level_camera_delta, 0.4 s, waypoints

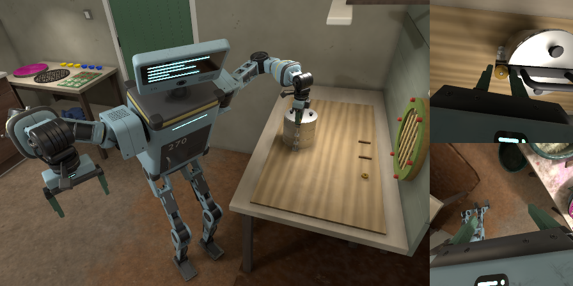R -391 545 528, 0 100 0, -79 0 -61, 110. L 369 765 1229, 1 100 1, 50 -1 87, 37. Base. Camera 973, -4 58 81, 100 7 0

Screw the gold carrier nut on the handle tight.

R500500500 L500500500499395500500 B500500500
